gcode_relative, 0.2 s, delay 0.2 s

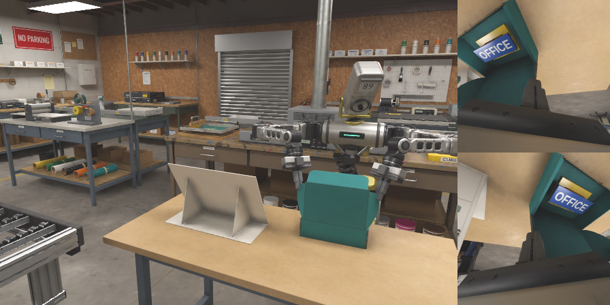R 540 -159 200, 36 26 -90, -59 80 0, 2. L 539 136 200, 36 -25 -90, 59 81 1, 2. Base. Camera 1789 98 638, -88 -41 -23, -42 91 0

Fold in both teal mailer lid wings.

T1 G91 G1 X-3.2 Y12.4 Z0.0 A0.0 B-0.6 C-13.5 S0.1
T2 G91 G1 X-3.4 Y-12.5 Z0.1 A0.0 B0.0 C13.1 S0.0
